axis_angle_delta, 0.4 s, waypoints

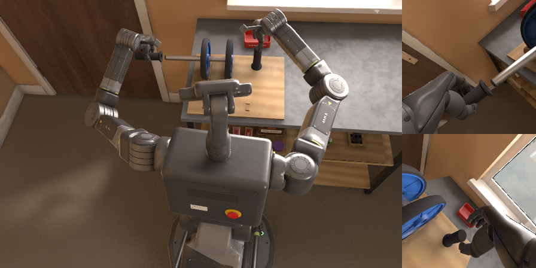R 679 -56 912, 0 0 -100, 95 33 0, 52, tips 15 13 124, 21 80 125, 4 80 125, -13 81 122, -28 83 109. L 606 399 850, 0 -1 -100, -100 -1 0, 26, tips 16 -25 124, 21 -67 125, 4 -66 125, -13 -66 122, -27 -63 109. Base. Camera -350 -86 1967, 47 15 -87, 19 -98 -7

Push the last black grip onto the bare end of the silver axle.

right position: -0.1 -0.1 0.0; gripper: 5.1; thumb: 0.0 0.0 0.0; index: 0.0 0.0 0.0; ring: 0.0 -0.1 0.0; little: 0.0 0.0 0.0
left position: -0.1 0.0 0.1; gripper: 1.1; thumb: 0.0 -2.9 -1.0; index: -0.1 1.6 -0.5; middle: 0.0 0.9 -0.3; ring: 0.1 0.4 -0.1; little: -0.1 -0.1 0.0
